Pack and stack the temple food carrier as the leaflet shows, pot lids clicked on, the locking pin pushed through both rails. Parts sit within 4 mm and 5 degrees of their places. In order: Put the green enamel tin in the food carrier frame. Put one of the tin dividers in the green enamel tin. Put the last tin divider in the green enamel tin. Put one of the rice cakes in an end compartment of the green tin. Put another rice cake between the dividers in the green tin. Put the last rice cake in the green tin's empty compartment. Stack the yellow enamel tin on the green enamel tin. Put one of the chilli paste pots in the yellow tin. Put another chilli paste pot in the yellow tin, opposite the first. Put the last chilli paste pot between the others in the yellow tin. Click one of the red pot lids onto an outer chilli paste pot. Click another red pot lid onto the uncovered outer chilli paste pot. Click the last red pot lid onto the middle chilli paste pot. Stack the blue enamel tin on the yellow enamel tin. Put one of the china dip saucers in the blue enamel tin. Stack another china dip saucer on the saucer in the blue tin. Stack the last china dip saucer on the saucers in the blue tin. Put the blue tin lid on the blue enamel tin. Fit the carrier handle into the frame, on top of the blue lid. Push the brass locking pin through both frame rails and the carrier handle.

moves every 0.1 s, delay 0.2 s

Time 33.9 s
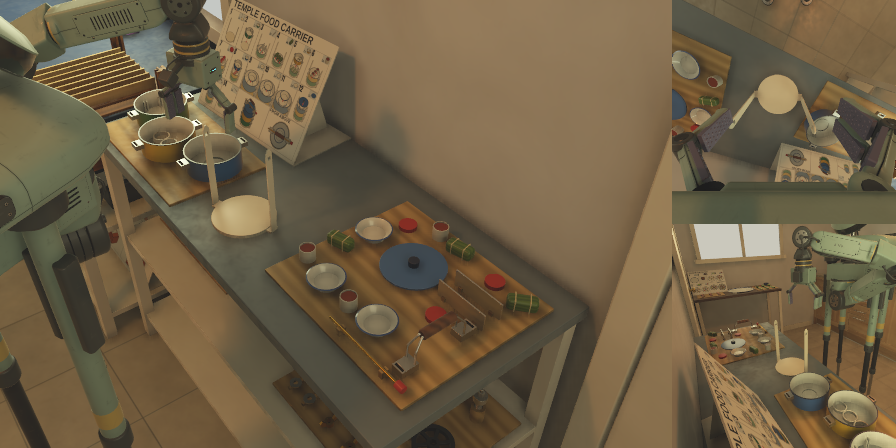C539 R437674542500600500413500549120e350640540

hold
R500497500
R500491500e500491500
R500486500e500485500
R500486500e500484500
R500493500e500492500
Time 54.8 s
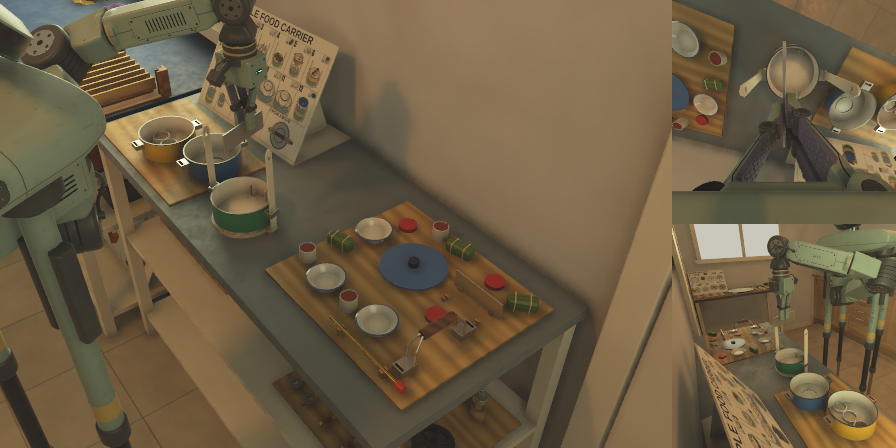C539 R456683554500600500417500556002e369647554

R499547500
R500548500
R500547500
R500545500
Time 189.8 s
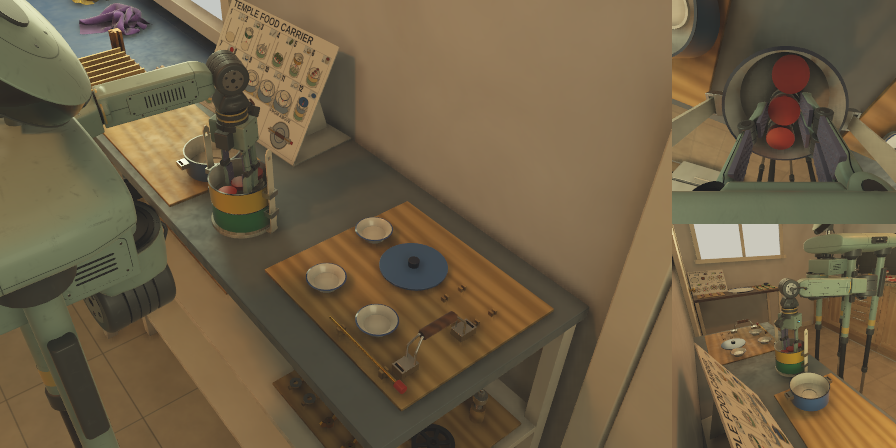C539 R449715554500600501590500456039e371661508

R500502500499500500504
hold
hold
hold
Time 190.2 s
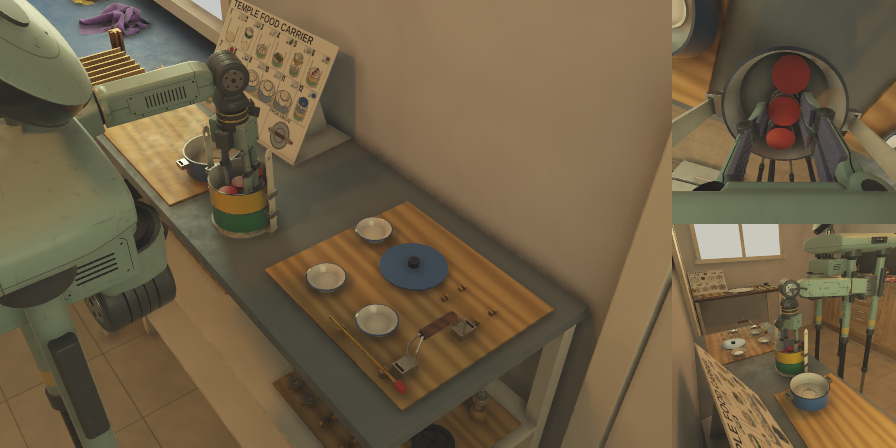C539 R449715554500600500590500456043e372661508

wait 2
R500490500
R500479500
R500472500
R500470501500501500496
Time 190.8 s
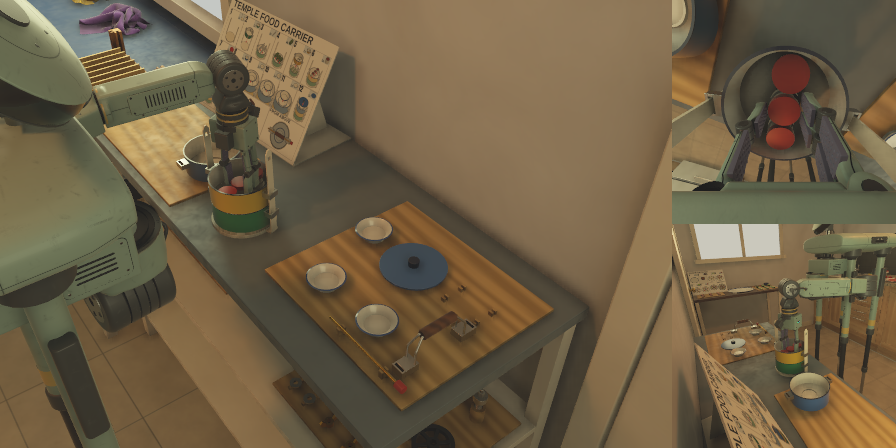C539 R449712554500600500590500456043e372659508

R497465508500504500500
R494462518500507500489
R489478532500513500500
R485501543500518500488
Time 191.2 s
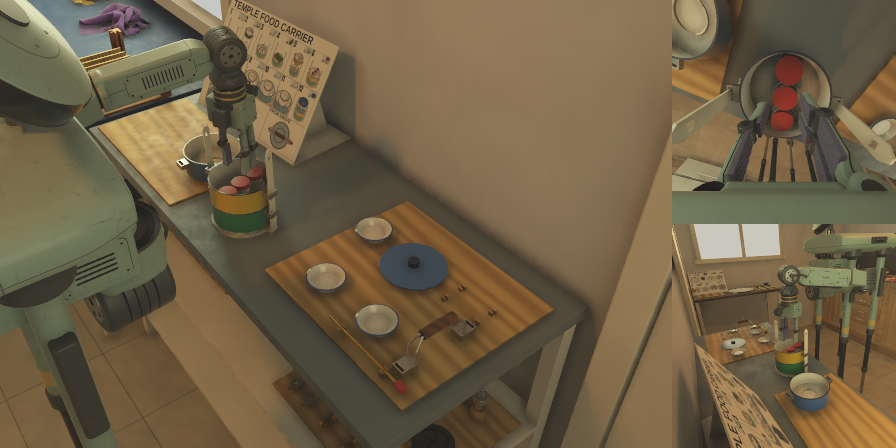C539 R448698556501600500588500453038e374653507

R484521547500518501500
R485530544500517501491
R486535539501516500500
R487537534501515500496
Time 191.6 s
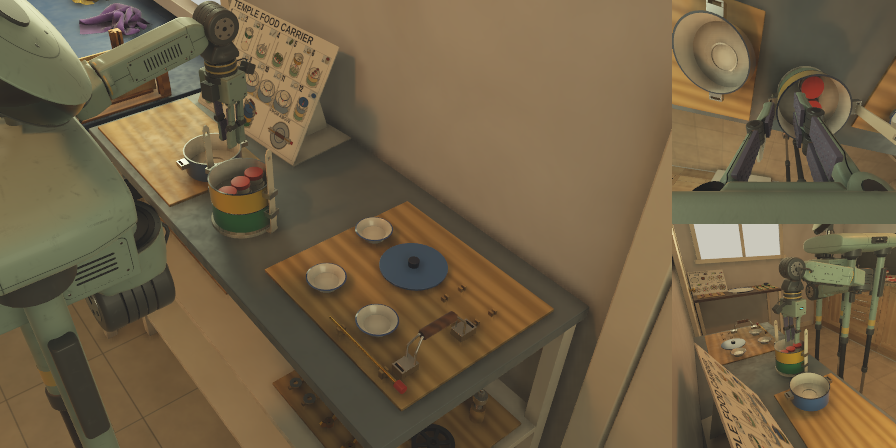C539 R442700574500600499574499433022e380658513

R491534524501510500500
R495528514501506500500
R499516506
hold
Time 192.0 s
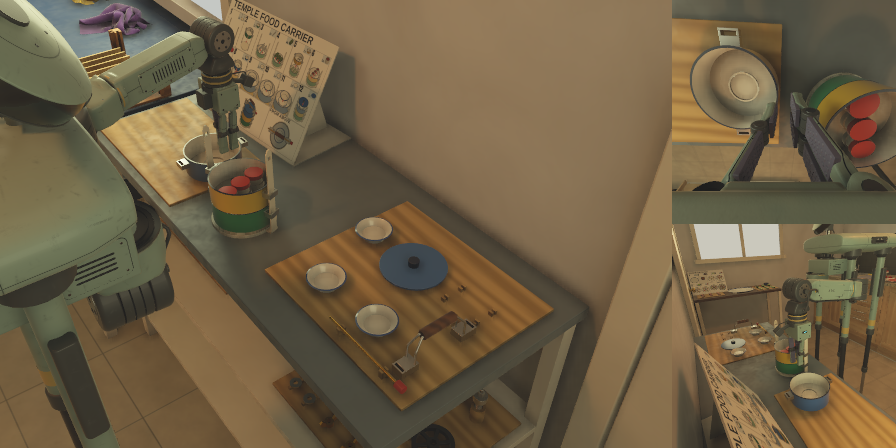C539 R438714586501600499561499421016e383665516

R500501500
hold
hold
hold
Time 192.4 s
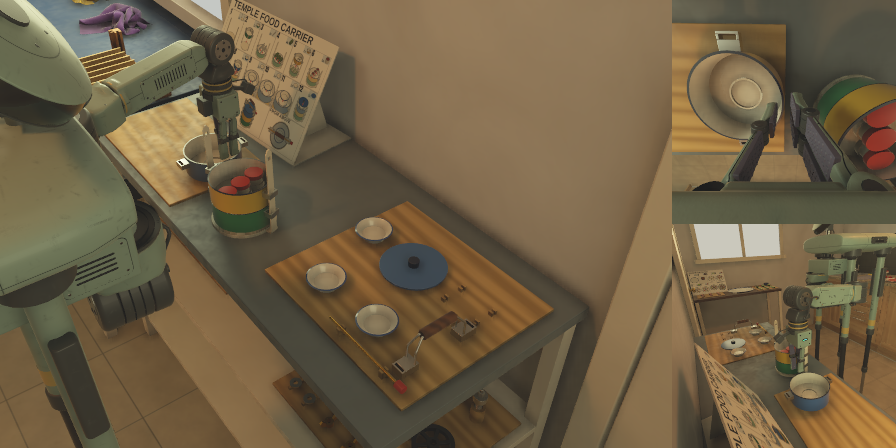C539 R438716587501600500560499420016e382666516

R499510500500500501500
R498519500501501501500
R499525500
R500524500
